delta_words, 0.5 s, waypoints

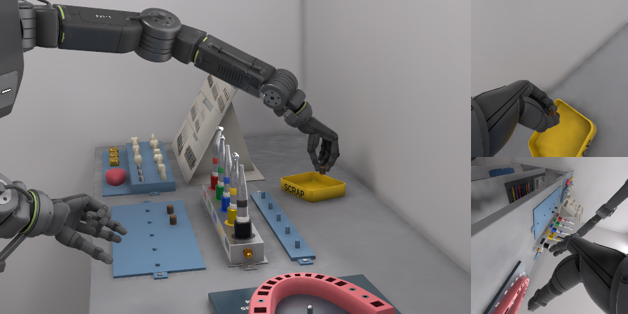R -192 396 1052, 86 51 -1, 1 0 100, 81, tips 12 -10 103, 20 89 104, 5 90 105, -8 34 55, -18 32 50. L 181 448 1650, -1 100 0, -99 -1 -17, 7, tips 12 -28 104, 18 -47 106, 4 -47 105, -11 -41 103, -24 -43 92. Base. Camera 514, -1 25 97, 100 3 0

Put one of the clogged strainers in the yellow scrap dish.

R right 0 tipaway 0t500500500i500500500m500499500l500500500 L right 4 down 8 tipaway 0 close 7t501491498i499507498m500503499r500500500l500499500 B500500500
